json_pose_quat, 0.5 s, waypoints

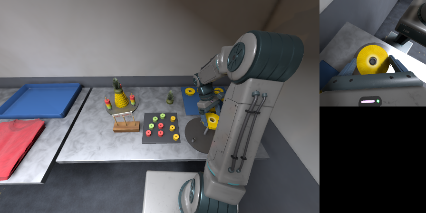R 415 -111 165, -43 -36 -83, -64 77 0, 97. Base. Camera 2 153 715, 67 3 -75, 4 -100 0
{"arm": {"position": [0.415, -0.111, 0.165], "rotation": [0.277, 0.325, -0.898, 0.101], "gripper": 0.097}, "base": [0.000, 0.000, 0.000]}

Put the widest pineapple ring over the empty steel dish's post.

{"arm": {"position": [0.417, -0.112, 0.098], "gripper": 0.090}}
